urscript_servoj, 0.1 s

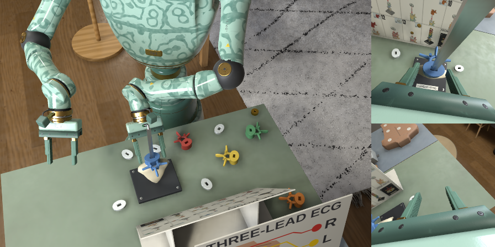R joints 43 28 -45 96 47 -84 -119, 595 -170 216, 64 9 -77, 15 -99 0, 61. L joints 66 10 -104 90 61 -115 -22, 485 66 134, 61 32 -72, 46 -89 -1, 66. Torso joints 396. Base. Camera 1144 300 1218, -59 -11 -80, -19 98 0
servoj([0.7493, 0.4906, -0.7897, 1.6682, 0.8284, -1.4719, -2.0847]) # right
rq_move(114) # right
servoj([1.1582, 0.1760, -1.8132, 1.5669, 1.0577, -2.0148, -0.3839]) # left
rq_move(103) # left
set_torso([0.396])
set_base([0.000, 0.000, 0.0000])

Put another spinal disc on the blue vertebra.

servoj([1.1444, 0.1883, -1.7947, 1.6672, 1.1228, -2.1527, -0.2861]) # left
set_base([0.000, 0.000, 0.0001])
